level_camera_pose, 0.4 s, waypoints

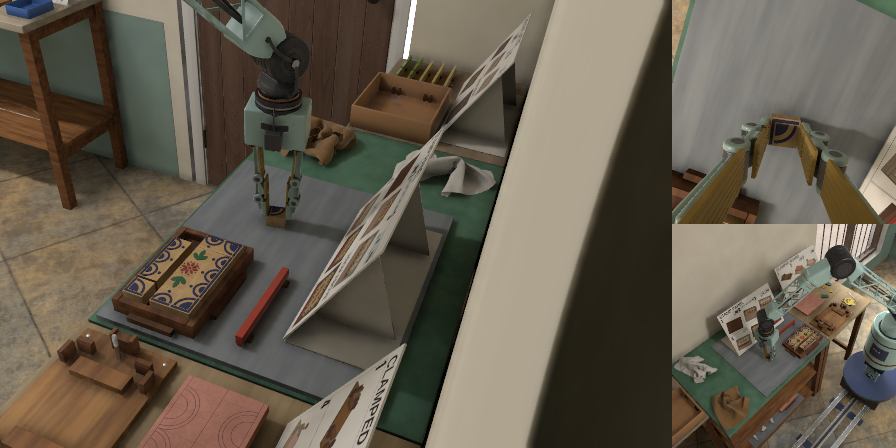R -70 767 1037, 0 100 0, 99 0 -11, 39. Base. Camera 1645, 5 61 79, 100 -7 0
R483692509500600500599500489039 B500500500

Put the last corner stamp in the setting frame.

R482686509500600500599500489028
